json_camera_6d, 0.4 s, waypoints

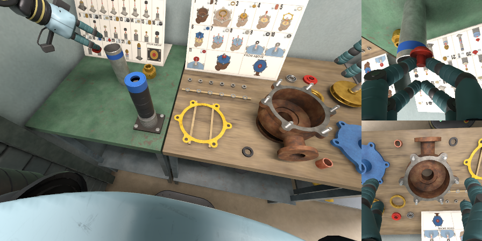R 365 -90 254, 0 53 85, -98 -18 11, 112, tips 19 -66 131, 19 66 131, -19 66 131, -19 -66 131. L -284 -269 484, 40 -3 92, -78 -53 33, 9, tips 18 12 131, 19 -13 131, -19 -7 131, -19 6 131. Base. Camera 1288, 0 -53 -85
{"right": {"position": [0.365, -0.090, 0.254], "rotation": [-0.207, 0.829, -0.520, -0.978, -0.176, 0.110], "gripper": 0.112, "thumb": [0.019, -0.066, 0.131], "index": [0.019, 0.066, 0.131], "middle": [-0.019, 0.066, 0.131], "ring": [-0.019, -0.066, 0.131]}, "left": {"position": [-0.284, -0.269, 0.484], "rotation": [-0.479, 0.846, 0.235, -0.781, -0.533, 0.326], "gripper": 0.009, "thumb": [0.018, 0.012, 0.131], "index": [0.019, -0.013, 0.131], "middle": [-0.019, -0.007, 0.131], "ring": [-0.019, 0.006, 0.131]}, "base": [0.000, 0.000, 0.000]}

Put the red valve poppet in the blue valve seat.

{"right": {"position": [0.365, -0.090, 0.254], "rotation": [-0.207, 0.829, -0.519, -0.978, -0.176, 0.109], "gripper": 0.112, "thumb": [0.019, -0.066, 0.131], "index": [0.019, 0.066, 0.131], "middle": [-0.019, 0.066, 0.131], "ring": [-0.019, -0.066, 0.131]}, "left": {"position": [-0.180, -0.201, 0.378], "rotation": [-0.666, 0.660, 0.349, -0.487, -0.738, 0.466], "gripper": 0.000, "thumb": [0.018, 0.007, 0.129], "index": [0.019, -0.006, 0.129], "middle": [-0.019, -0.002, 0.129], "ring": [-0.019, 0.000, 0.128]}, "base": [0.000, 0.000, 0.000]}
